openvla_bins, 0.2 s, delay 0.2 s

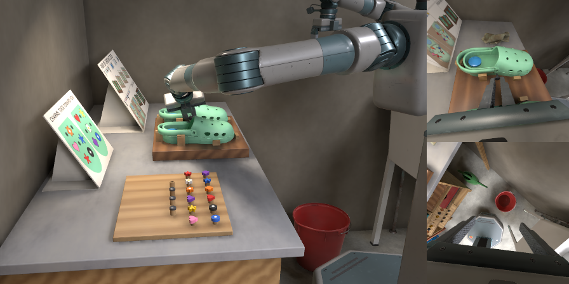R 460 -343 1697, 0 94 34, 80 -20 57, 128. L -81 -83 1467, 9 40 91, 98 -21 0, 15. Base. Camera 501, 0 -94 -34

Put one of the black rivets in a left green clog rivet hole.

128 128 128 128 128 128 255 127 126 132 128 128 128 0 128 128 128
